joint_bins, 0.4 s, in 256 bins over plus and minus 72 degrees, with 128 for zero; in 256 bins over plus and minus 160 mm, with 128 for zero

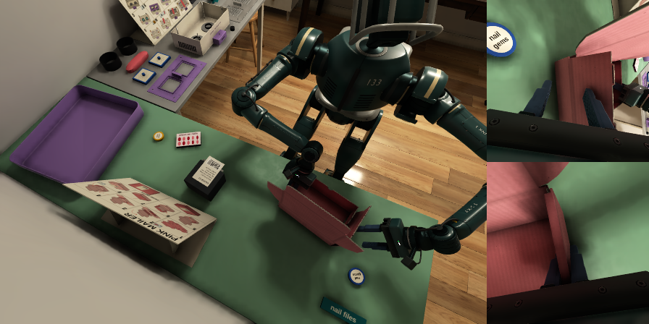R joints 85 17 -98 104 -124 85 98, 475 -19 806, 44 -5 -90, -14 -99 -1, 9. L joints 93 66 -102 90 -46 53 -12, 524 263 883, 25 -69 -68, -39 -71 58, 51. Torso joints 294. Base. Camera 849 40 1720, -38 -28 -88, -53 85 -4

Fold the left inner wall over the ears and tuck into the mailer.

128 128 128 128 128 128 128 18 144 116 108 152 79 108 186 125 129 128 128 128
